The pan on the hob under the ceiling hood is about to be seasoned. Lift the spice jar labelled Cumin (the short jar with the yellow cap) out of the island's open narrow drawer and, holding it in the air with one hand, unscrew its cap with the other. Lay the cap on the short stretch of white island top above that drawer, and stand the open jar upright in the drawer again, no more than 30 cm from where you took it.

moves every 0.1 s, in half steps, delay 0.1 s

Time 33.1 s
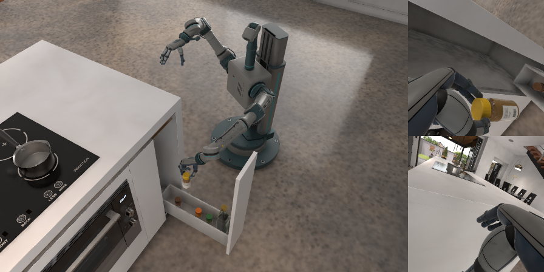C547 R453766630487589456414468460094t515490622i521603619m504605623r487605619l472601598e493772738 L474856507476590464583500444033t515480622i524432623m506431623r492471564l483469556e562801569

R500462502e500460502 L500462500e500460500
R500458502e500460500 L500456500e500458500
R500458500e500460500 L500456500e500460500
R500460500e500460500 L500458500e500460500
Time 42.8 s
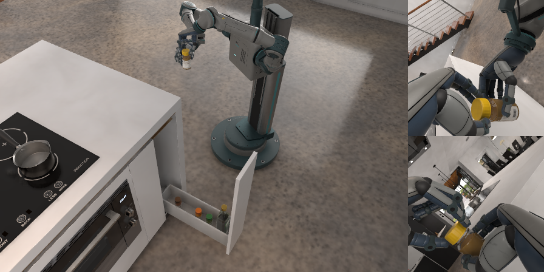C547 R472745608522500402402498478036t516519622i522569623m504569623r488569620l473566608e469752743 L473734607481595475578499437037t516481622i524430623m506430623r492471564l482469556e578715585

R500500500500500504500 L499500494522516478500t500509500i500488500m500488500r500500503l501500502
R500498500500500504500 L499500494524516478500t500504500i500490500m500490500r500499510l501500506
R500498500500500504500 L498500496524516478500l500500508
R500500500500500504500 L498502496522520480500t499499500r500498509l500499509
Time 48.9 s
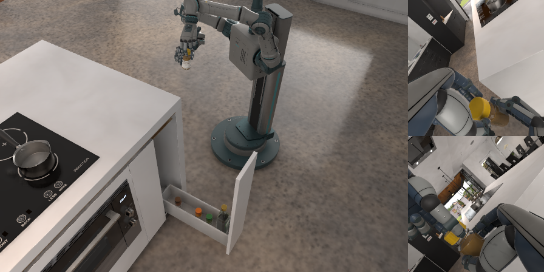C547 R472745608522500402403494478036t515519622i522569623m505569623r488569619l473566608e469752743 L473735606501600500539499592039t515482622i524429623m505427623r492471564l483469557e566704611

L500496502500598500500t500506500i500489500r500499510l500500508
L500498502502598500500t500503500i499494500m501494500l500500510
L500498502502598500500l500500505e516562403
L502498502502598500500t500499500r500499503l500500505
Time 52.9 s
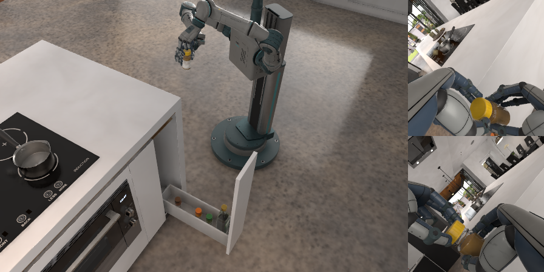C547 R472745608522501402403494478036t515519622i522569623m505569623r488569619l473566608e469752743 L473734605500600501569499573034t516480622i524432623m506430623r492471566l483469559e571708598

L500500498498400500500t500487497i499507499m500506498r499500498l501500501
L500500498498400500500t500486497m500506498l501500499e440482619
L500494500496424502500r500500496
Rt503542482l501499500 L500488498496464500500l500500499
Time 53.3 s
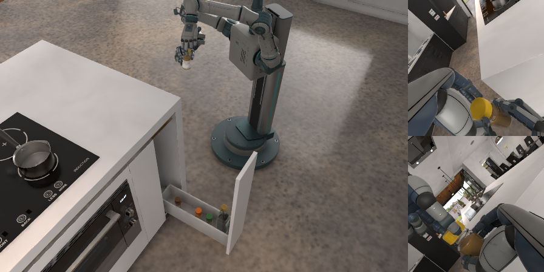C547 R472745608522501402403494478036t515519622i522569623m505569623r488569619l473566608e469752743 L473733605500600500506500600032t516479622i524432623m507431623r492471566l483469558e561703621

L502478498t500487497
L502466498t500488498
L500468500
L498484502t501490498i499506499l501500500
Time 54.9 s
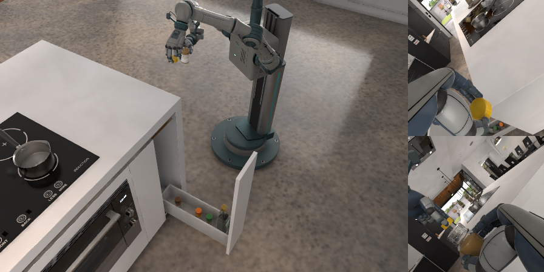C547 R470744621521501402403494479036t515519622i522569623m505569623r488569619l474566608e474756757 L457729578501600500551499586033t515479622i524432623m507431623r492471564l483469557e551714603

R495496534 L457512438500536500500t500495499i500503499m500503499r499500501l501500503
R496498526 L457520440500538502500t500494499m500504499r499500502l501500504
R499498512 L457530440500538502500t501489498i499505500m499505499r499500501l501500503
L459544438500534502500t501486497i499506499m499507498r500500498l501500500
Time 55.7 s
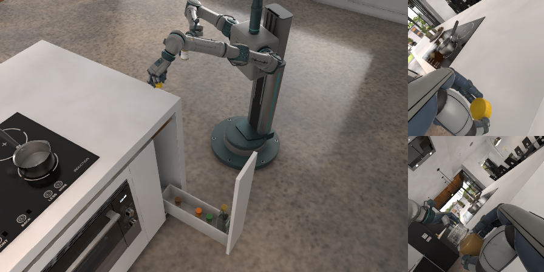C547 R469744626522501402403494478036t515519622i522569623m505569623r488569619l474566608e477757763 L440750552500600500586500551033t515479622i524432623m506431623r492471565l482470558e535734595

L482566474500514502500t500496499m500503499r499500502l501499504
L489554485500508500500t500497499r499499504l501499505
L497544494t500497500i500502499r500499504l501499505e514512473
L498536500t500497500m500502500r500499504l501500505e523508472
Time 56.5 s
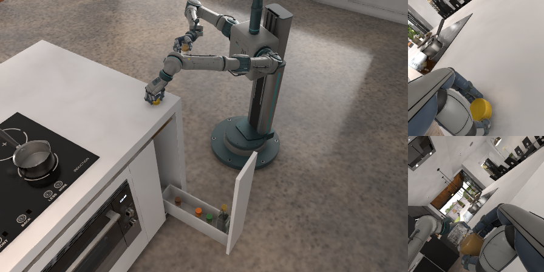C547 R469744626522501402403494478036t515519622i522569623m505569623r488569619l473566608e477757763 L438766548500600500590500544034t515481622i524433624m506431623r492470574l482469567e539739587

Ll501499502
L500504500t500498500
L500502500t500499500i500501500m500501500l500500501
L500500500t500500501i500499500m500500501r500500499l500500499
L498498500t500502500i500498500m500498500
Lt500504500i500496500m500495500l500500499
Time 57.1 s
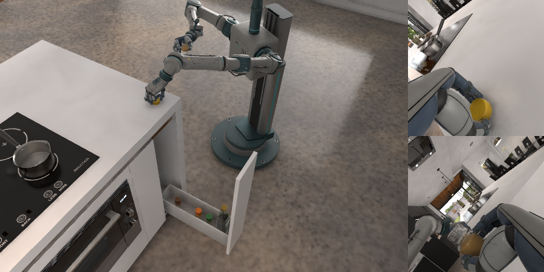C547 R469744626522501402403494478036t515519622i522569623m505569623r488569619l473566608e477757763 L438766548500600500590500544036t515482622i524432624m506431623r492470575l482468567e539739587

L500486500t500510499i500485499m500488499r500500501l500500501
L500466500t500505500i500487499m500490500l500500502
L503446506498504500500t501500500i500492499r499499502
L508438519496510500500t500497500l500499502
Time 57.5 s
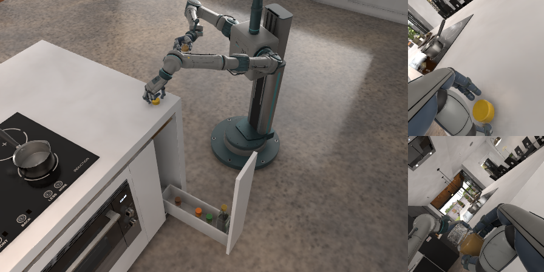C547 R469744626522501402403494478036t515519622i522569623m505569623r488569619l473566608e477757763 L438761548500600500590500544055t515489622i524419623m506420623r492470576l482468568e535739591

L514442529494520499500r500499501l500499502
Rl501499500 L521452540492528499500i500501500r500500501
L524460546492532499500
L524464548492534499500
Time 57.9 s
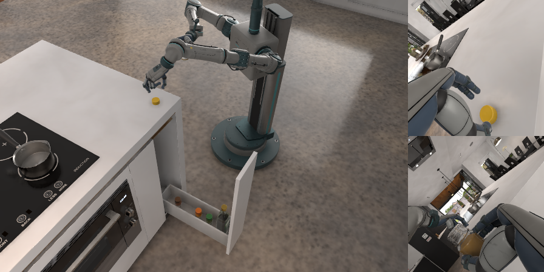C547 R469744626522501402403494478036t515519622i522569623m505569623r488569619l473566608e477757763 L441749556500600495596502528052t515486622i524419623m506419623r491469578l481468570e541732589

L522466550492534499500
L522464550492534499500
L524464550492534499500
L524464548492534499500
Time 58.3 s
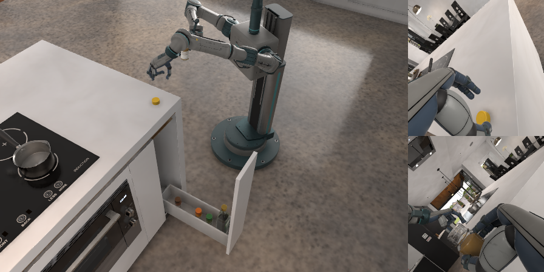C547 R469744626522501402403494478036t515519622i522569623m505569623r488569619l474565608e477757763 L445741566498599488600503502052t515486622i524419623m506419623r491469578l481467570e548728587

L524466548492534499500e515494493
L524466548492534499500
L524468550492534499500
L524472550492534499500
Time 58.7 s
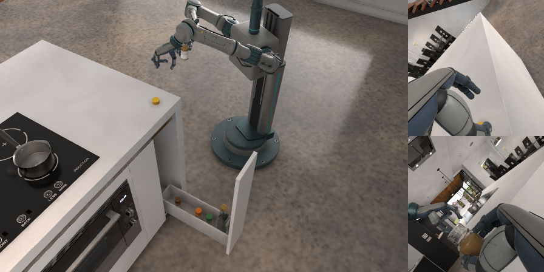C547 R469744626522501402403494478036t515519622i522569623m505569623r488569619l474565608e477757763 L450734577494598483597502476052t515486622i524419623m506419623r491469578l481467570e551726586

L527476557494532499500
L531478563494526499500
L536482575494520501500
L541488586494516501500e533490491
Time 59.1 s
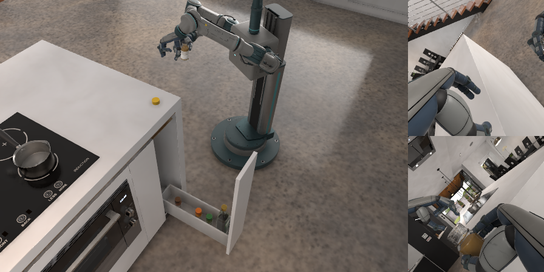C547 R469744626522501402403494478036t515519622i522569623m505569623r488569619l474565608e477757763 L456728590489597479589500455052t515486622i524419623m506419623r491469578l481467570e557723586

L542494590496514502500
L542500590496512502500
L541502588496512502500
L539500582496512504500
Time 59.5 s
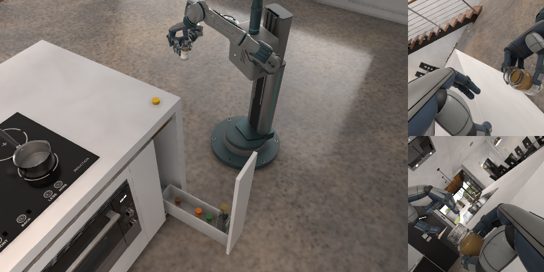C547 R469744626522501402403494478036t515519622i522569623m505569623r488569619l474565608e477757763 L465727610485596476584500446052t515486622i524419623m506419623r491469578l481467570e564720585

L531510565498510502500
L520524542500506500500e509504491
L510534523500502500500e505510486
L503534506
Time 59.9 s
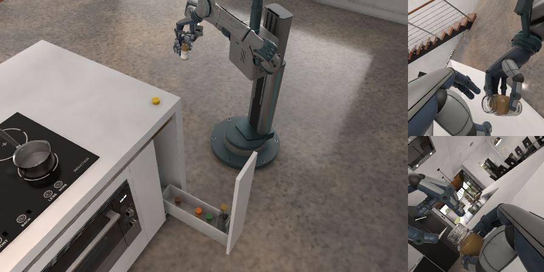C547 R469744626522501402403494478036t515519622i522569623m505569623r488569619l474565608e477757763 L470730623482595475581500441052t515486622i524419623m506419623r491469578l481467570e567720583

L500524502
L500512500
hold
hold
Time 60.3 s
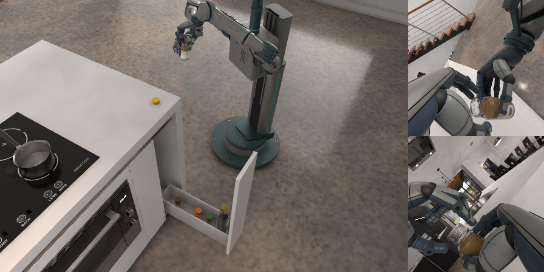C547 R469744626522501402403494478036t515519622i522569623m505569623r488569619l474565608e477757763 L470735623482595475581500441052t515486622i524419623m506419623r491469578l481467570e567721582

hold
Lt500489500i500513500m500512500
hold
Lt500491500i500512500m500512500
Lt500496500i500504500
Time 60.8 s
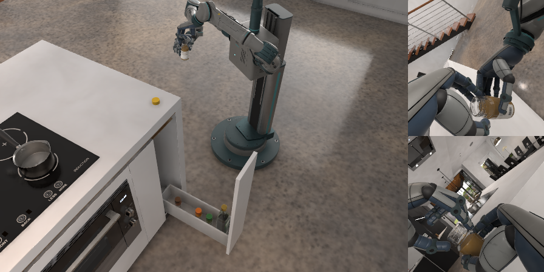C547 R469744626522501402403494478036t515519622i522569623m505569623r488569619l474565608e477757763 L470735623482595475581500441032t515477622i524430623m506430623r491469578l481467570e567721582

Lt500496500i499498500
Lt500501500i499502500m500502499
Lt501497498i499506499m500505498r500500498l501500499
Lt501492497i499508499m500507497r500501496l501501496
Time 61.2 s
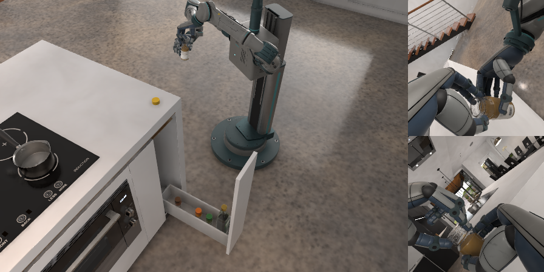C547 R469744626522501402403494478036t515519622i522569623m505569623r488569619l474565608e477757763 L470735623482595475581500441029t515476622i524431623m506433623r491469578l482467570e567721582

Lt501492498i500506499m500506498r500501496l502501496
Rl499500500 Lt501491498r500501496l502501496
Lt501490498i499506499m500506498r500501496l502500496
Lt501489497i499507499m500507498r500501496l501501496
Lr500501496l501501496
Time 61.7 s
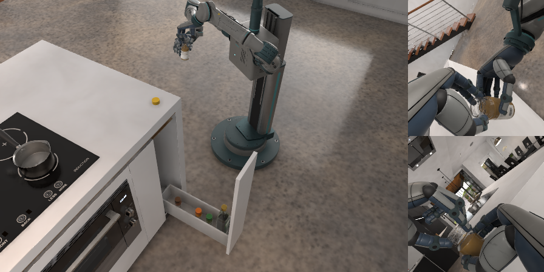C547 R469744626522501402403494478036t515519622i522569623m505569623r488569619l473566608e477757763 L470735623482595475581500441027t515475621i524432623m506434623r492470572l484469563e567721582

Rt501523494i499488497m500493497r501497499 Lr500501496l500501496
Rt500501500i500501500m500501500r500500499 Lr500501496
Rt500498500i500502500m500502500r500502500l500502500 Lr500501496l500500498
Rt500497499i500504500m500504500r500504500l501505500 Lr500500496l500499498
Rt500493499i500510500m500511500r500511500l500513499
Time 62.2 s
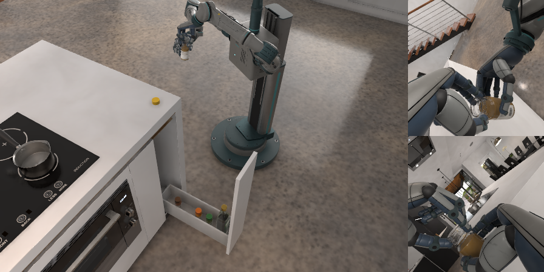C547 R469744626522501402403494478041t515515622i522571623m504571623r488570619l473567608e477757763 L470735623482595475581500441027t515475621i524432623m506434623r492472567l483470558e567721582

Rt500489499i500514500m500515500r500515500l500518497
Rt500493500i500511500 Lr500500497
Rt500499501l500509498
R497498516l499504499 L503496486
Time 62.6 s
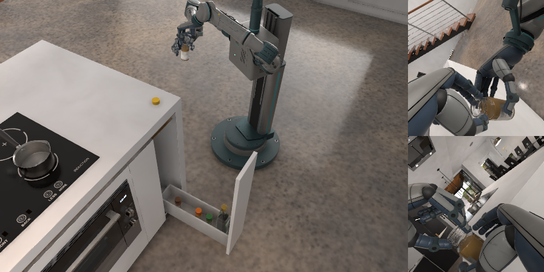C547 R469744626521501402403494479064t515506621i522584623m504585623r488585619l473585606e477757763 L470735623482595475581500441027t515475621i524432623m506434623r492472565l483469556e567721582

R492496542t500502500 L507494460
R491492555 L512492435
R492490551502500498500 L513492415
R493486534510502497500 L511494401500496500500e521526472
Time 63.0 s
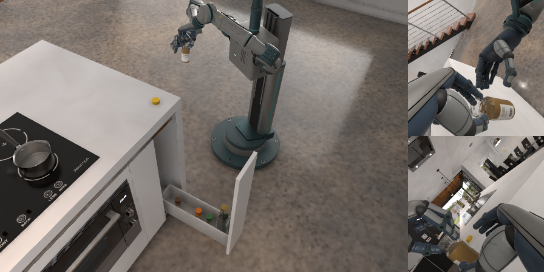C547 R467743635521501402402494479062t515509622i522585623m504586623r488586619l472588605e484760772 L472734613482595475581500441027t515475621i524432623m506434623r492472565l483469556e571724578

R497480514522506496500 L505496394500492500500e514526475
R504482502522506496500 L501498394500490500500e510522481
R506494499512502497500 L499500396500490500500
R502500500504500498500 L499500398500490500500
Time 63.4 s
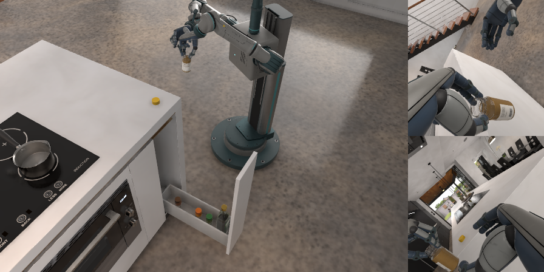C547 R467740638518513403402499482062t515509622i522585623m504586623r488586619l472588605e486756773 L474734590483595475584501445027t515475621i524433623m506434623r492472565l483469556e574729573

R498500500 L497498397500490500500
L497500397498490500500
R500500500 L499500398498490500500
L499498396498490500500e480510498
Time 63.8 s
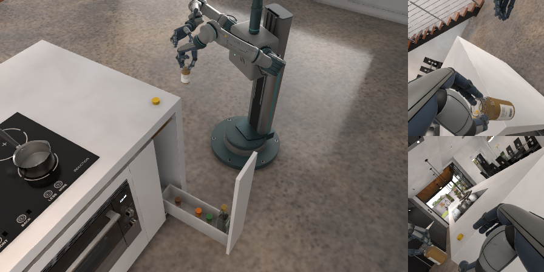C547 R467740638518514403402500482062t515509622i522585623m504586623r488586619l472588605e485756773 L474734567485595473588500452027t515475621i524433623m506434623r492472565l483469556e573731572

L499498398500490500500e472510502
L497502399500490500500e467506505
L497506397498490500500
L496514401498488500500
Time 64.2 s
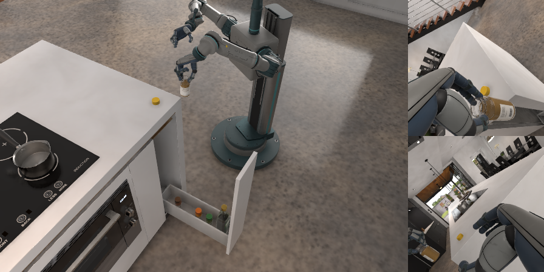C547 R467740638518514403402500482062t515509622i522585623m504586623r488586619l472588605e486756773 L474735543487595473591500458027t515475621i524433623m506434623r492472565l483469556e566733573

L496526403498488500500
L498542409498490500500
L497562421500492500500
L497576438500494502500
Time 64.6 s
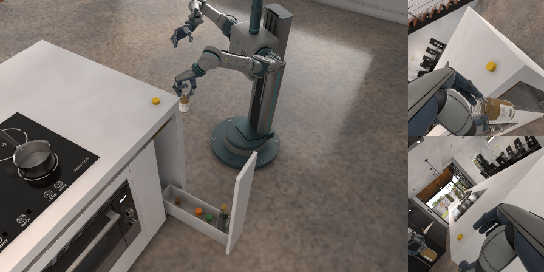C547 R467740638518514403402500482062t515509622i522585623m504586623r488586619l472588605e486756773 L475742523490595472594500466027t515475621i524433623m506434623r492472565l483469556e556737576

L498588454
L501596470
L499600486e550548460
L501602494
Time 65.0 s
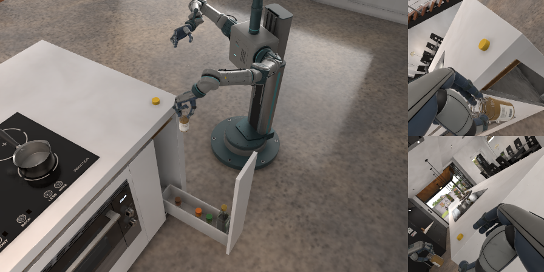C547 R467740638518514403402500482062t515509622i522585623m504586623r488586619l472588605e486756773 L475763514490595471595500468027t515475621i524433623m506434623r492472565l483469556e563746568

L500604498
L500602502
L500602502
L500604500
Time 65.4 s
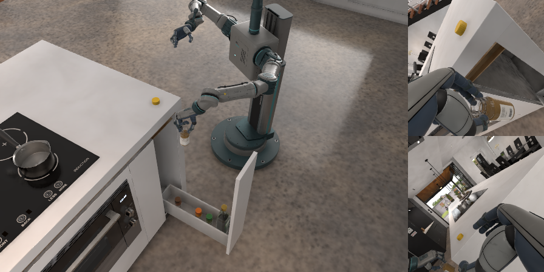C547 R467740638518514403402500482062t515509622i522585623m504586623r488586619l472588605e486756773 L474786513490595471595500468027t515475621i524433623m506434623r492472565l483469556e571754563

L500604500e517542489
L500602502
L500604502
L500600502
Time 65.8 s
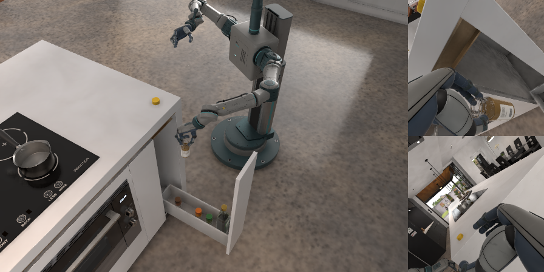C547 R467740638518514403402500482062t515509622i522585623m504586623r488586619l472588605e486756773 L475809513490595471595500468027t515475621i524433623m506434623r492472565l483469556e574763561

L500588500
L500564500
L500530500
hold
